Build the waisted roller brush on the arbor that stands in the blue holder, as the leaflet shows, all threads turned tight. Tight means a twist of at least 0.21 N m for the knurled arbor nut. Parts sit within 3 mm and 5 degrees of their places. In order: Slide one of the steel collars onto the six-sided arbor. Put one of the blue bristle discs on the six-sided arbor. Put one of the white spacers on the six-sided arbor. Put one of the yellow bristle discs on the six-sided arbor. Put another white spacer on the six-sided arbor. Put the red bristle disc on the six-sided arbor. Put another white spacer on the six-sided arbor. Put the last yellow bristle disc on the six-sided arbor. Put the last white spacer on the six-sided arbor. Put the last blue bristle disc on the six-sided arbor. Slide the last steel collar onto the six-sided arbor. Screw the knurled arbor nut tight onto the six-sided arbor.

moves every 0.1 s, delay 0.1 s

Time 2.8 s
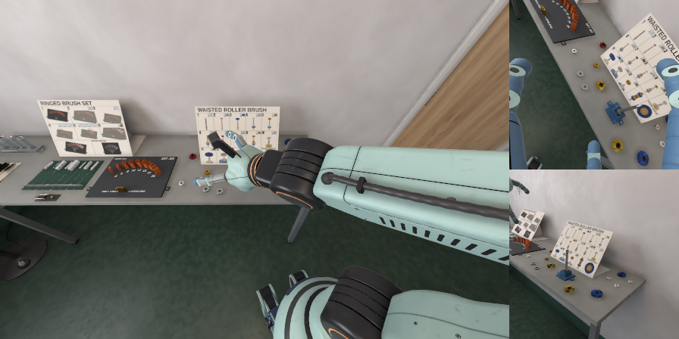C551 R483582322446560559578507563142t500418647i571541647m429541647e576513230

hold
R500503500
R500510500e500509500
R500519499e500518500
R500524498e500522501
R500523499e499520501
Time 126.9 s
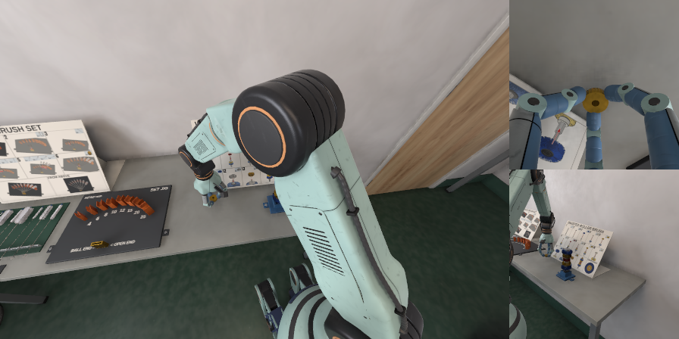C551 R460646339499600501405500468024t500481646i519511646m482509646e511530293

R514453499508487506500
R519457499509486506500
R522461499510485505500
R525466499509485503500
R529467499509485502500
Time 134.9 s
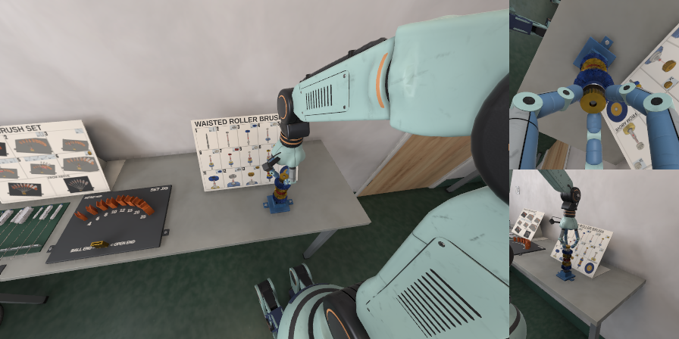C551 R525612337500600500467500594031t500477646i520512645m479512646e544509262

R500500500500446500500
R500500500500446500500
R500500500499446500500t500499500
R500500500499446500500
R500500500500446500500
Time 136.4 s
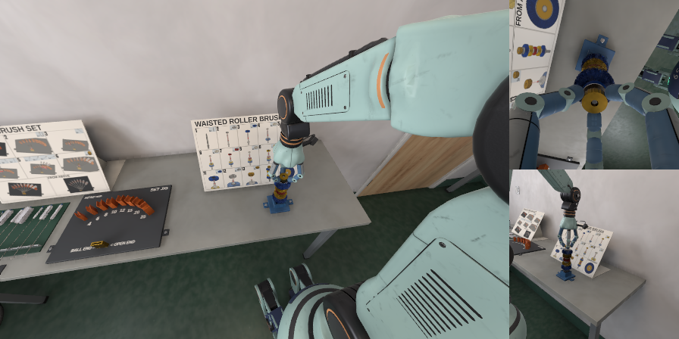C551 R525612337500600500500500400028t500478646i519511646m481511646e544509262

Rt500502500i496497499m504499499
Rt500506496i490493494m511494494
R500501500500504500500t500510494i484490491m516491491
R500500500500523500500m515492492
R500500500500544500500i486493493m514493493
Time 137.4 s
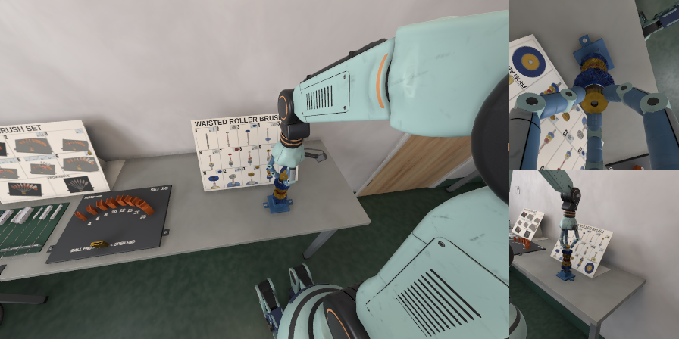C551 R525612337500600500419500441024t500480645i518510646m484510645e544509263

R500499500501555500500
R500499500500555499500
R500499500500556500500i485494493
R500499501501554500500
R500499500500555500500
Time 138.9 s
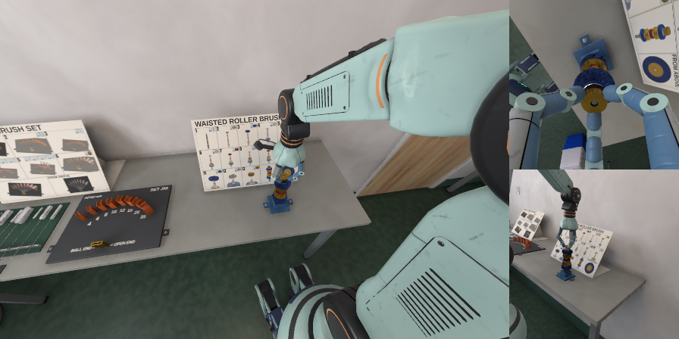C551 R525612337500600500579500561024t500480645i518510646m483510645e544509263

R500499500501555500500
R500499500500554500500
R500499501500556499500
R500499500500555499500t500507497i488495495m510493495
R500499500501555500500t500502499i496498498m503498498
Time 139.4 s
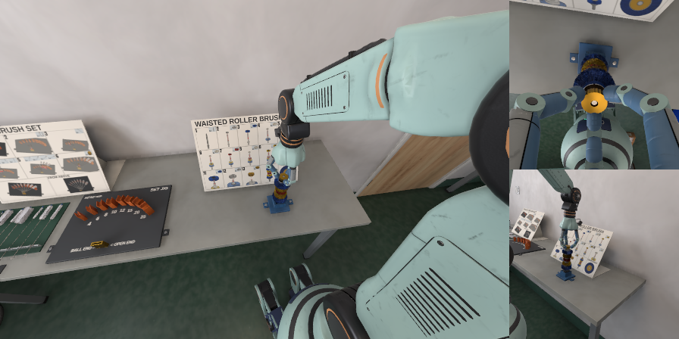C551 R525613337500600500593500463024t500480645i518510646m483510645e544509263

R500499500501547500500t500499500i501501500m499501500
R500499500500509500500t500497500i502501500m498501500
R500499500499469500500t500498500
R500500500499450500500
R500500500500447500500
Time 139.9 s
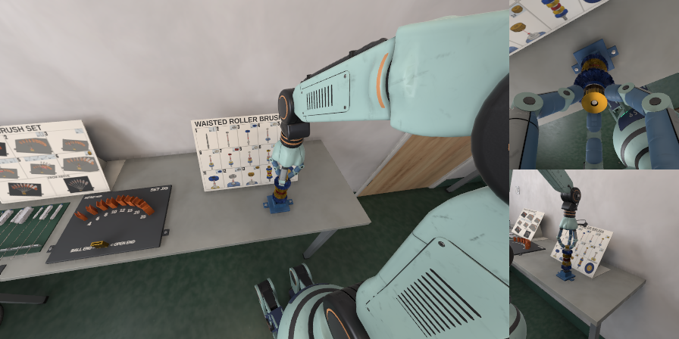C551 R525612337500600500574500432029t500477646i520511646m481511646e544509263

R500500500500446500500
R500500500500445501500
R500500500500447501500
R500500500500447500500
R500500500500446500500
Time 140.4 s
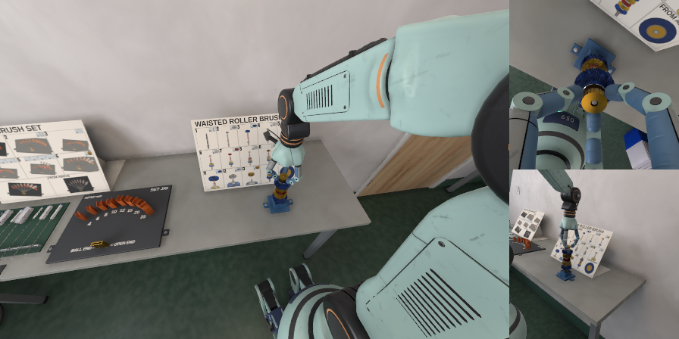C551 R525612337500600500596500527029t500477646i520511646m480511646e544509262

R500500500499446500500
R500500500499446500500
R500500500500446501500
R500500500500446501500
R500500500500446500500
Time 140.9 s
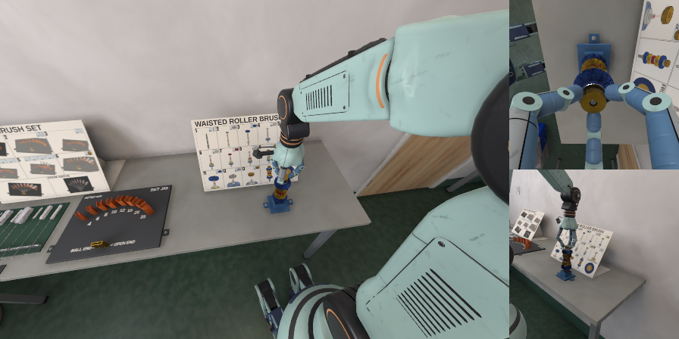C551 R525612337500600500529500596029t500477646i520511646m480511646e544509262

R500500500499446500500
R500500500499446500500
R500500500500446500500i501501500m499501500
R500500500500446500500
R500500500500445500500
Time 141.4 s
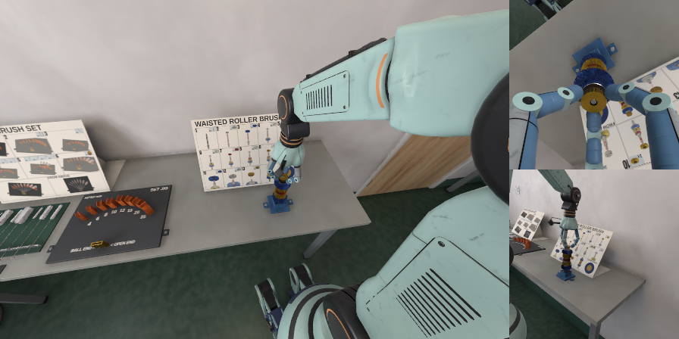C551 R525612337500600500434500575030t500477646i520511646m480511646e544509262

R500500500499445501500t500499500
R500500500499447501500
R500500501500446500500i501500500m499500500
R500500500500447500500t500499501m499501501
R500500500500446500500t500499501
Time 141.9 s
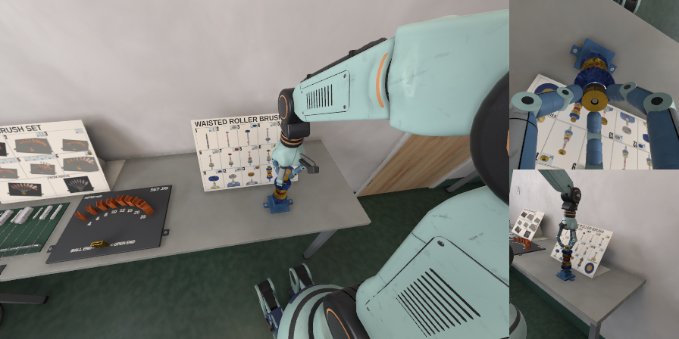C551 R525612337500600500402500482032t500476646i521512646m479512646e544509263

R500500500500446500500
R500500500500446501500t500499500i500501500
R500500500500446501500
R500500500500449500500t500505500i496498500m504497500
R500501500500463500500t500510500i491495500
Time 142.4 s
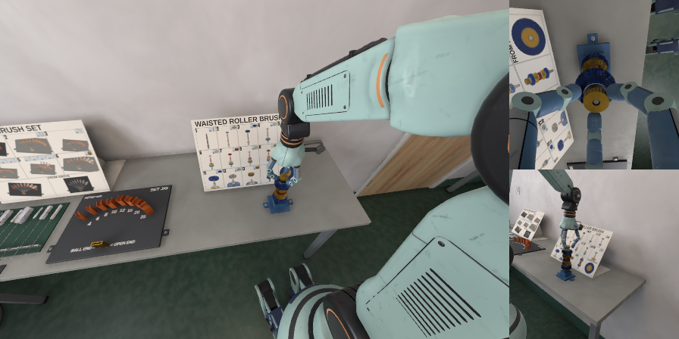C551 R525612337500600500464500407034t500475646i522513646m478513647e544509262

R500501500500479500500t500507500m505497500
R500501500500491500500t500501500i500499500m501499500
Rt500504497i495496496m509495496
R500501500t500509495i489492493m515492492
Rt500513494i484490491m518490490
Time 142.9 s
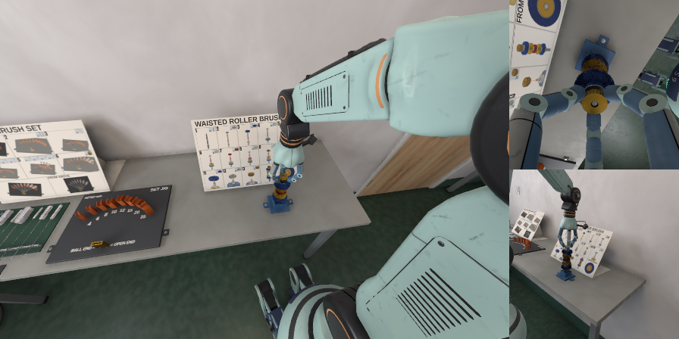C551 R525612337500600500501500400026t500480647i518511647m481511647e544509263

R500500500500504500500m517491491
R500500500500523500500
R500500500500544500500i485492492
R500499500500553500500i484492492
R500499500500555499500
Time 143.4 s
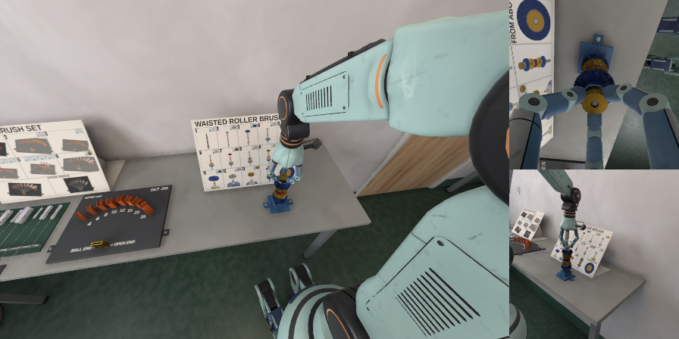C551 R525613337500600500468500405024t500481646i518510646m483511646e544509263

R500500500500555499500
R500500500500555500500
R500499500500555500500
R500499501500556500500
R500500501501554499500
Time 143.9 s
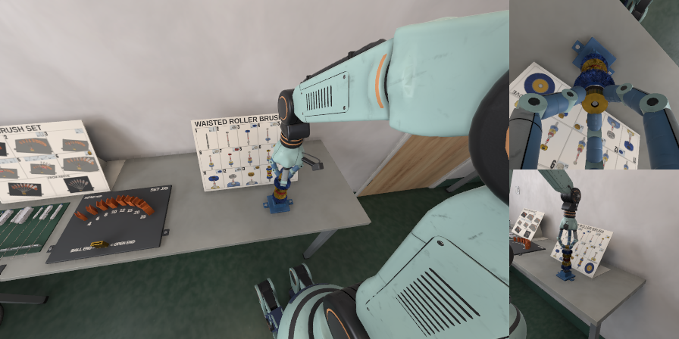C551 R525613337500600500402500480024t500481646i518510646m483511646e544509263

R500499500501555499500
R500499500500554500500
R500500500500555500500
R500499500500555500500
R500499500501556500500
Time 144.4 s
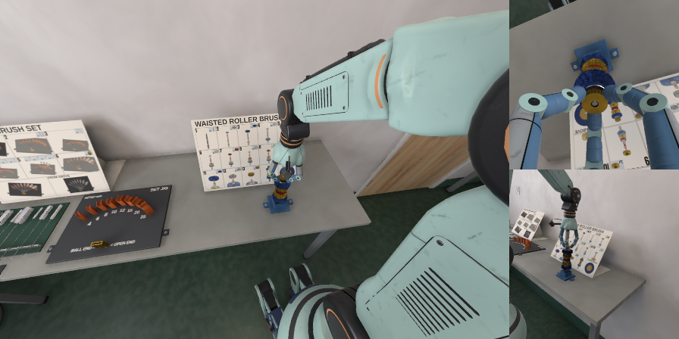C551 R525613337500600500432500573024t500481646i518510646m483510646e544509263

R500499501501555500500
R500499500500555500500i483493492m515490492
R500499500500555500500
R500499500500556499500
R500499500500555499500
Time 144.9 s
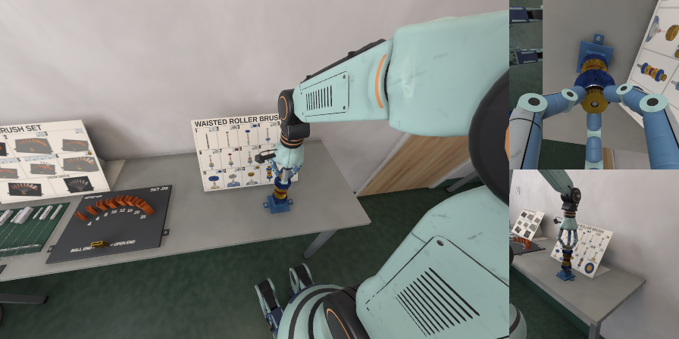C551 R525613337500600500529500596024t500481646i517510646m482510646e544509263

R500499500501555500500
R500499500501555500500
R500499500500555500500
R500499500500556499500
R500499500500555499500
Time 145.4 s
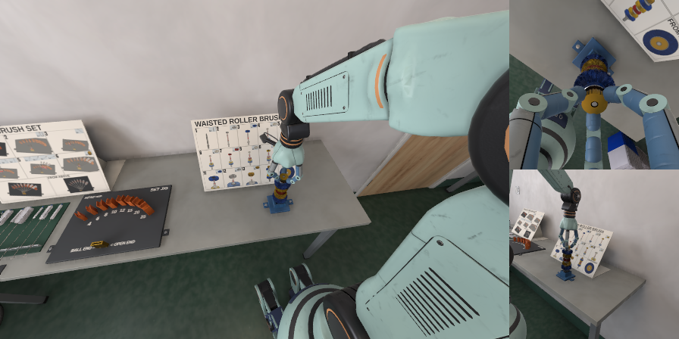C551 R525613337500600500597500524024t500481646i517511646m482510646e544509263

R500499500501555499500
R500499500501555499500t500509496i488494494m513494494
R500499500500554500500t500503499i496498498m504498498
R500499500500547500500t500499500i501500500m499500500
R500499500500509500500t500497500i502502500m497501500
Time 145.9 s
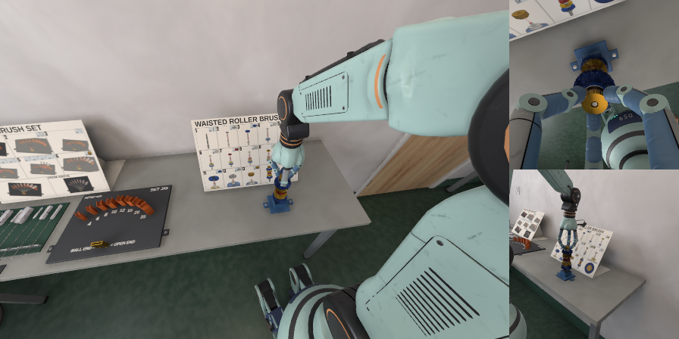C551 R525613337500600500570500429025t500481646i517511646m481511647e544509263

R500499500500468500500t500496500i503502500m497501500
R500500500500450500500
R500500500500446500500
R500500500500446500500t500499500
R500500500500447501500t500499500
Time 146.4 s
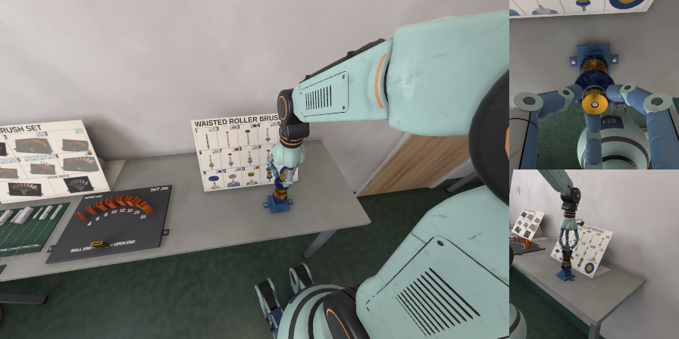C551 R525612337500600500594500467033t500476646i521513646m478512647e544509263

R500500500499446501500t500499500i501500500
R501500500499446500500t500499500
R500500500500446500500m500501500
R500500500500446501500
R500500500500445501500
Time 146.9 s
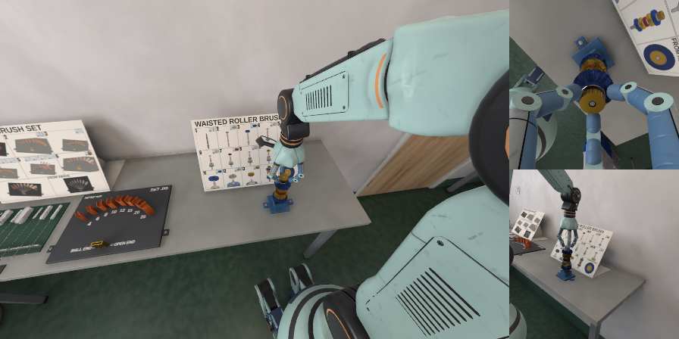C551 R525612337500600500578500562034t500475646i522513646m478512647e544509263

R500500500500446500500
R500500500500446500500
R500500500499447500500
R500500500499446500500
R500500500500446500500
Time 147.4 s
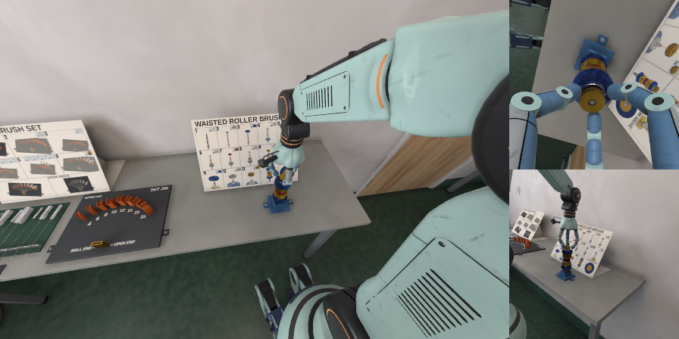C551 R525612337500600500488500599035t500475646i522513646m478513647e544509263

R500500500500445500500
R500500500499446500500
R500500500499447500500
R500500500500445501500
R500500500500445501500
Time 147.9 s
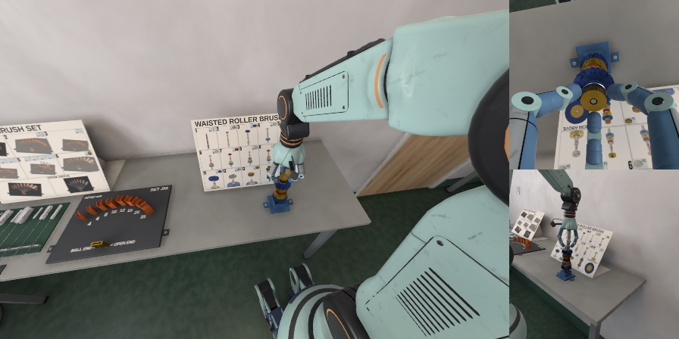C551 R525612337500600500409500543035t500475646i522513646m478513647e544509263

R500500500500446500500
R500500500500447500500
R500500500500446500500
R500500500500447500500
R500500500499446500500
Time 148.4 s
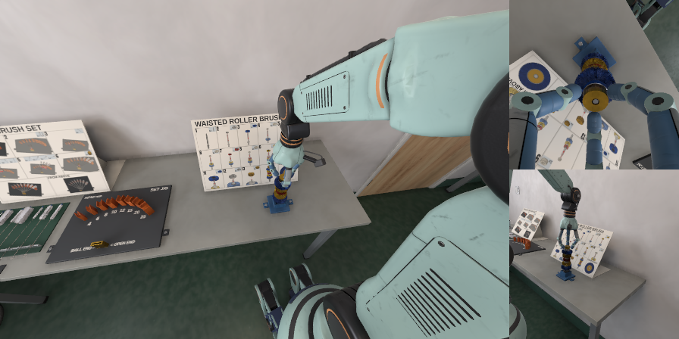C551 R525612337500600500417500445035t500475646i522513646m478513647e544509263

R500500500499446500500
R500500500500448501500t500505500i495497500m506497500
R500501500500463501500t500501500i498499500m503498499
R501501500500480500500t500505498i493495497m508495497
R500501500500491500500t500509496i488492494m512493494
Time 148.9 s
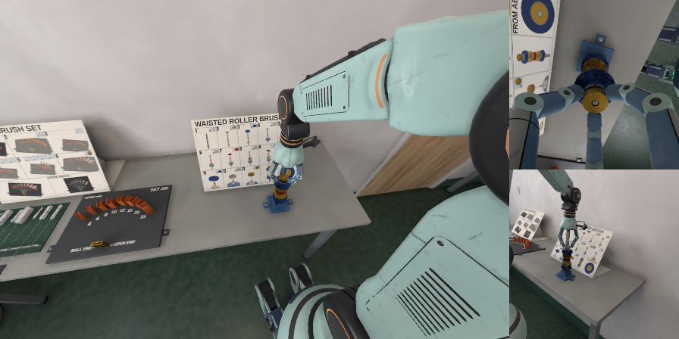C551 R525613337500600500493500400029t500478646i520512647m481511647e544509263

R500500500t500512495i484490492m516491492
hold
Ri485492493m514493493
R500500500500504500500
R500500500500523500500
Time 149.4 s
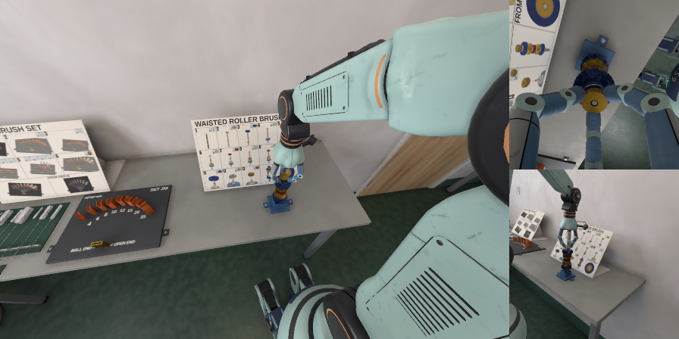C551 R525613337500600500500500400025t500480645i518510646m483509645e544509263

R500499500500544499500
R500499500500553499500
R500500500501555500500
R500500500501554500500
R500499500500555500500
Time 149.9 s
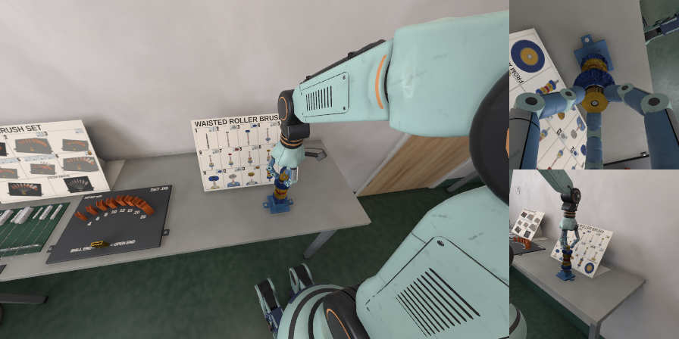C551 R525613337500600500425500434025t500480645i518511646m483510645e544509263

R500499500500554499500
R500500500500556499500
R500500500500555500500
R500499501500556500500
R500499501500554500500
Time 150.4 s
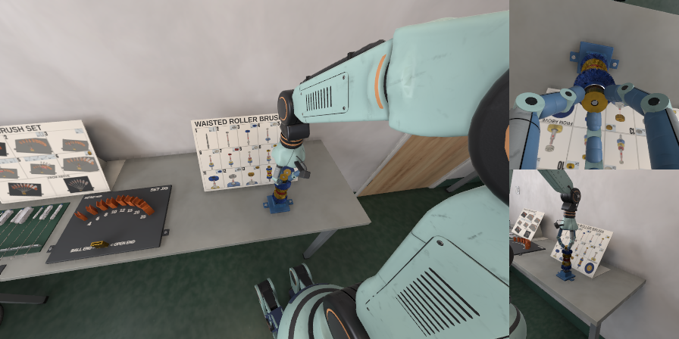C551 R525613337500600500405500531025t500480645i519510646m483509645e544509263

R500499500501554500500
R500499500501555499500
R499499500500555499500
R499499500500555500500
R500499500501555500500
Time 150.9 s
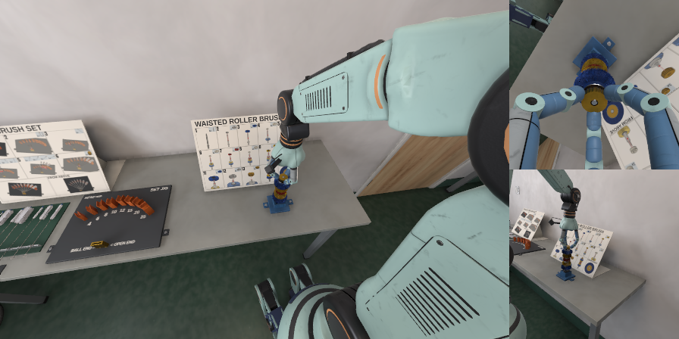C551 R525613337500600500478500598025t500479646i518510646m483509645e544509263

R500499500501554500500
R500499500500555500500i484493492
R500499501500555500500
R500499501500554499500
R500499500500555499500
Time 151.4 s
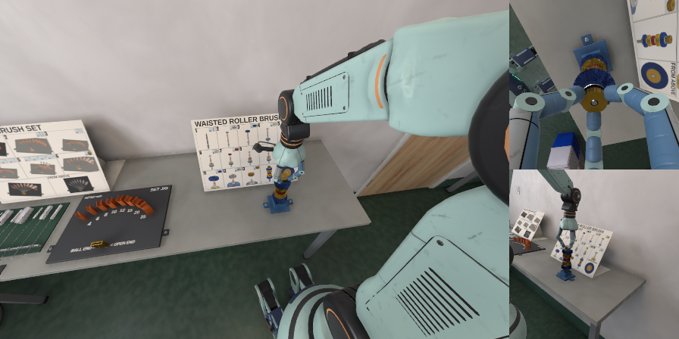C551 R525613337500600500573500569025t500479645i518511646m483509645e544509263

R500499500501555500500
R500499500501556500500
R500499500500555500500
R500499500500555499500
R500499500500554499500t500508497i488494494m510494495
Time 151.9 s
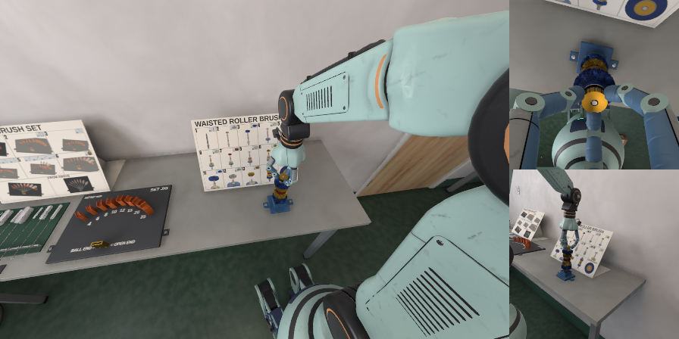C551 R525613337500600500596500472025t500479645i518511646m483509645e544509263

R500499500500555499500t500503499i496498498m503498498
R500499500500547500500t500499500i501501500m499501500
R500499500501510500500t500498500i502501500m498501500
R500499500500470500500t500498500i501501500
R500500500500449500500
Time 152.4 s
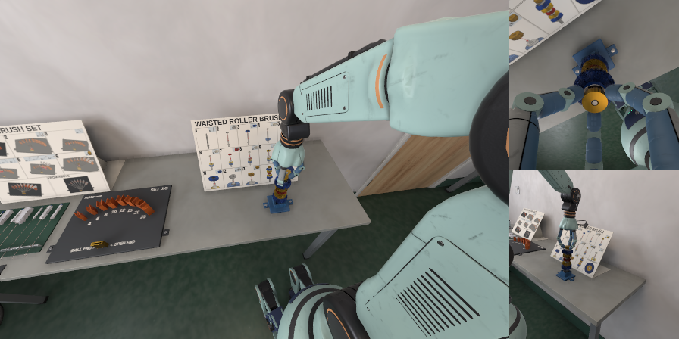C551 R525613337500600500566500425029t500478646i520512646m481511646e544509263

R500501500500446500500
R500500500500446500500m499501500
R500500500499446500500
R500500500499447501500
R500500500499447501500
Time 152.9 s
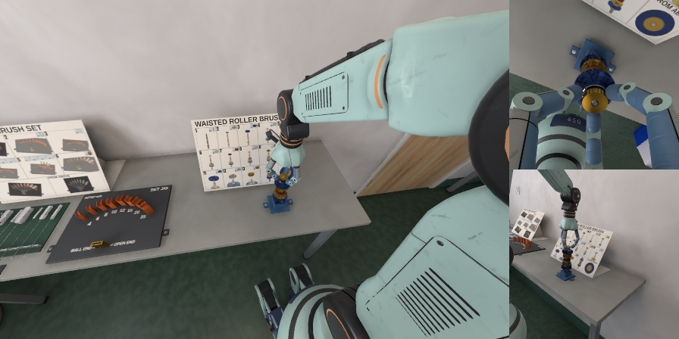C551 R525613337500600500599500516031t500477646i520512646m480511646e544509263

R501500500500446500500
R500500500500446500500t500499500i501500500
R500500500500447501500
R500500500499447501500m499501500
R500500500499447500500
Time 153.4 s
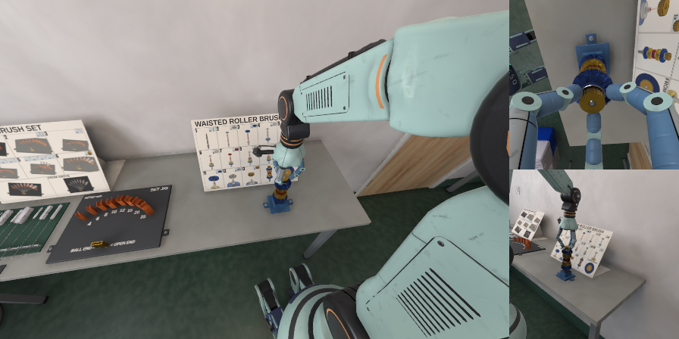C551 R525613337500600500538500592032t500476646i521512646m480511646e544509263

R500500500500446500500
R500500500500445500500t500499500
R500500500500446500500
R500500500500446501500
R500500500499446501500t500500501m499500501
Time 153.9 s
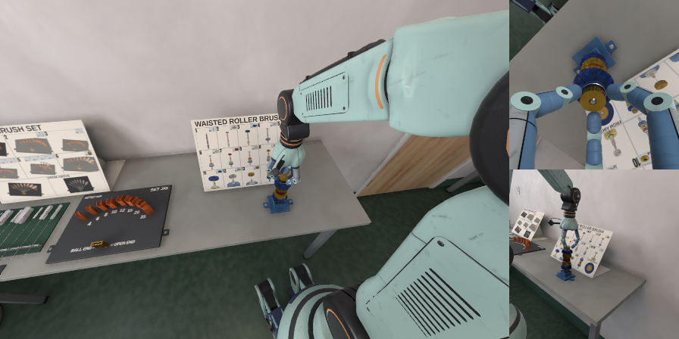C551 R525613337500600500442500581033t500475646i521512646m479512646e544509263

R500500500499446500500t500500501
R500500500500445500500i501501500
R500500500500447500500
R500500500500447500500
R500500500500446500500
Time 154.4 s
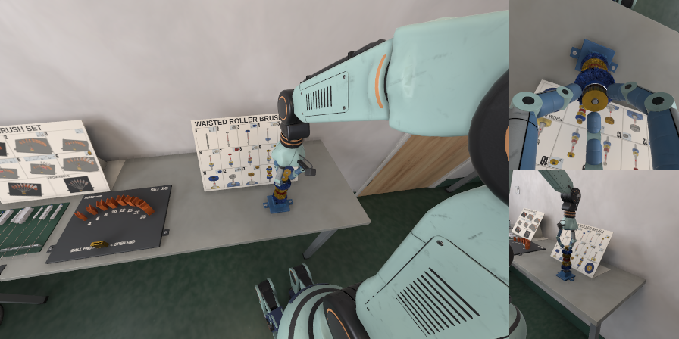C551 R525613337500600500400500493035t500475647i522513646m478512647e544509263

R500500500500446500500
R500500500500446501500
R500500500499446501500
R500500500500445500500
R500500500500449500500t500506500i496497501m505498500
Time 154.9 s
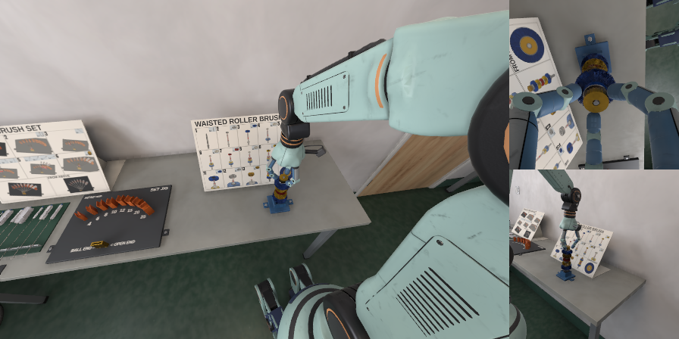C551 R525613337500600500454500411035t500475647i522513646m478512647e544509263

R500500499500463500500i491495501
R500500500500479500500t500506500i491495500m505497500
R499500500500491500500t500506500i497498500m505497500
Rt500506497i494496496m508496496
R500501500500500500500t500510495i488492493m514493493
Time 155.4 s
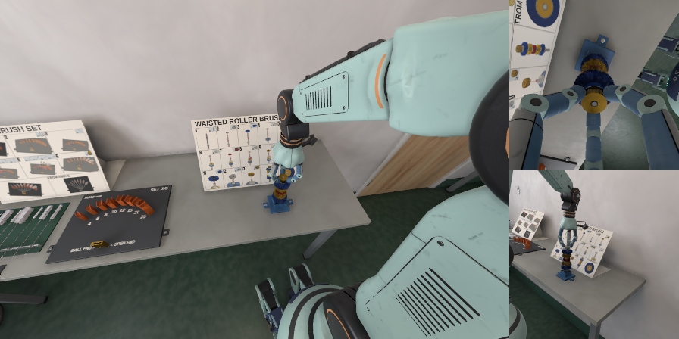C551 R525613337500600500500500400026t500481648i518511648m481510648e544509263

Rt500513493i482488489m519490489
Rt500509496i488492494m512493494
Ri488492494
R500500500500504500500m512494494
R500500500500523500500
